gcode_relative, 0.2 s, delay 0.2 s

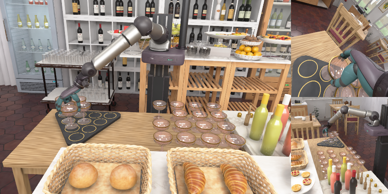R 611 -388 127, 0 0 -100, 46 -89 0, 75, tips 15 1 124, 24 92 125, 6 92 125, -10 43 56, -22 42 51. Base. Camera 1530 151 639, -91 -14 -39, -17 98 4

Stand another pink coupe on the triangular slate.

G91 G1 X0.2 Y0.3 Z-3.3 A0.0 B0.0 C0.0 S60.8
